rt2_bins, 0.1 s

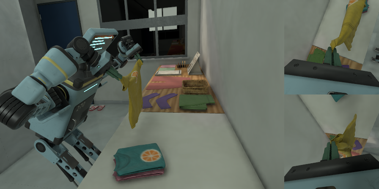R 442 -211 386, 56 47 -68, -82 16 -56, 3. L 442 247 386, 56 -47 -68, -82 -15 -56, 4. Base. Camera 724 -956 556, -22 92 -31, 97 21 -7

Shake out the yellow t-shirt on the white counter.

0 117 128 122 129 132 129 249 117 129 123 127 133 126 253 128 128 128
